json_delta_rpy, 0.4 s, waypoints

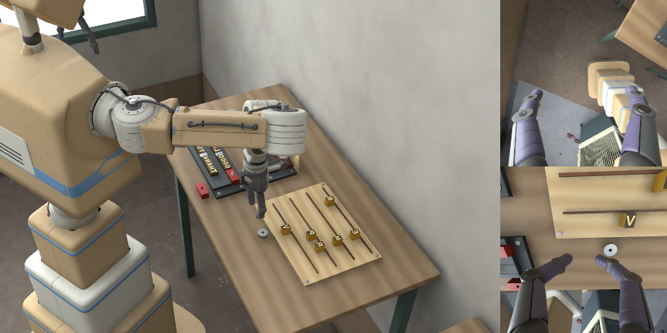R 288 -384 50, 0 1 -100, -55 -83 0, 34, tips 0 -26 146, 0 25 146. L 346 298 276, 0 0 -100, 0 -100 0, 126, tips 0 75 146, 0 -74 147. Base. Camera -629 -1043 1239, 59 44 -68, 59 -81 0

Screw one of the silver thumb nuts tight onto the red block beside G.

{"right": {"position": {"x": -26.8, "y": -43.2, "z": -15.5}, "rotation": {"roll": -0.1, "pitch": 0.2, "yaw": 26.7}, "thumb": {"thumb_x": 0.0, "thumb_y": 0.1, "thumb_z": 0.0}, "index": {"index_x": 0.0, "index_y": -0.4, "index_z": -0.1}}, "left": {"position": {"x": -0.1, "y": 0.2, "z": -0.2}}}
